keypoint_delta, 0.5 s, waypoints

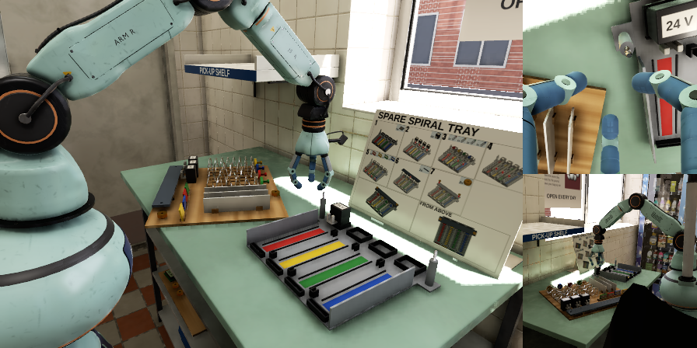R 134 339 839, 0 100 3, -23 3 -97, 48, tips 0 -32 146, 27 16 146, -28 17 146. Base. Camera 451, 0 35 94, 100 0 0

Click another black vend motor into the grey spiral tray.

R337500606460500500538499496t500499500i502501501m500500500 B500500500
